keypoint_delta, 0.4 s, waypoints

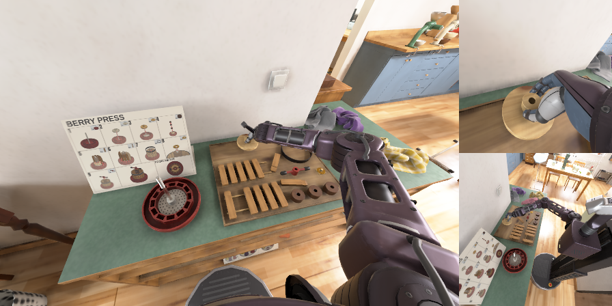R 94 502 559, -43 87 26, 52 0 85, 29, tips 13 15 104, 20 57 105, 5 57 105, -8 34 50, -18 33 45. Base. Camera 1382, 0 74 68, 100 0 0

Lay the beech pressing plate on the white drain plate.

R501487501507500512491500486t501520495i499492498m500491496r500501498l500501498 B500500500
